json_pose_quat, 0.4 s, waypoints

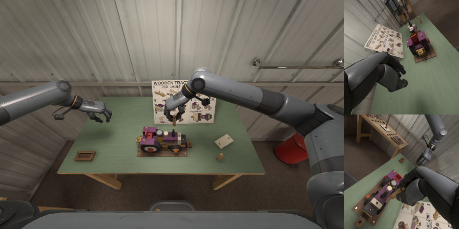R 485 -10 1079, -2 -1 -100, -13 99 -1, 8, tips 17 34 123, 25 61 125, 6 56 124, -14 43 56. L 520 365 1013, 1 -1 -100, -34 94 -1, 15, tips 17 -31 124, 25 -63 124, 6 -62 124, -13 -40 67. Base. Head 0 50. Camera 127 -1 1528, 64 0 -77, 0 -100 0
{"right": {"position": [0.485, -0.010, 1.079], "rotation": [0.010, 0.064, -0.998, 0.004], "gripper": 0.008, "thumb": [0.017, 0.034, 0.123], "index": [0.025, 0.061, 0.125], "middle": [0.006, 0.056, 0.124], "ring": [-0.014, 0.043, 0.056]}, "left": {"position": [0.520, 0.365, 1.013], "rotation": [0.003, -0.172, 0.985, -0.004], "gripper": 0.015, "thumb": [0.017, -0.031, 0.124], "index": [0.025, -0.063, 0.124], "middle": [0.006, -0.062, 0.124], "ring": [-0.013, -0.040, 0.067]}, "base": [0.000, 0.000, 0.000], "head": [0.002, 0.873]}

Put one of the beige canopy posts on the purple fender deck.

{"right": {"position": [0.500, 0.087, 1.053], "rotation": [0.008, 0.097, -0.995, 0.005], "gripper": 0.000, "thumb": [0.019, 0.052, 0.117], "index": [0.024, 0.049, 0.121], "middle": [0.006, 0.050, 0.121], "ring": [-0.013, 0.043, 0.056]}, "left": {"position": [0.520, 0.366, 1.013], "gripper": 0.016, "thumb": [0.017, -0.030, 0.124]}, "head": [0.002, 0.874]}
